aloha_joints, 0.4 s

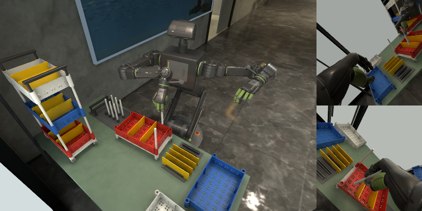R joints 92 11 -80 111 57 -100 87, 428 59 294, 3 1 -100, 99 12 3, 3, tips 15 37 124, 24 55 125, 6 56 125, -10 43 56, -22 42 51. L joints 103 123 -70 117 127 -67 -29, 282 453 402, 35 -17 -92, -83 40 -39, 16, tips 15 -31 124, 24 -62 125, 6 -62 125, -10 -40 66, -21 -39 59. Torso joints 287. Base. Camera 1128 451 1002, -66 -39 -64, -50 87 -2
[1.792, 2.148, -1.222, 2.038, 2.212, -1.172, -0.504, 0.17, 0.015, -0.031, 0.124, 0.024, -0.062, 0.125, 0.006, -0.062, 0.125, -0.010, -0.040, 0.066, -0.021, -0.039, 0.059, 1.612, 0.187, -1.388, 1.934, 0.992, -1.738, 1.526, 0.03, 0.015, 0.037, 0.124, 0.024, 0.055, 0.125, 0.006, 0.056, 0.125, -0.010, 0.043, 0.056, -0.022, 0.042, 0.051, 0.287, 0.000, 0.000, 0.000]

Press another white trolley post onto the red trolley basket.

[1.792, 2.147, -1.218, 2.042, 2.211, -1.172, -0.499, 0.18, 0.015, -0.030, 0.124, 0.024, -0.063, 0.125, 0.006, -0.062, 0.125, -0.010, -0.040, 0.066, -0.021, -0.039, 0.059, 1.592, 0.031, -1.469, 1.861, 0.942, -1.726, 1.632, 0.00, 0.016, 0.048, 0.120, 0.023, 0.050, 0.123, 0.006, 0.050, 0.122, -0.010, 0.044, 0.055, -0.021, 0.042, 0.051, 0.287, 0.000, 0.000, 0.000]
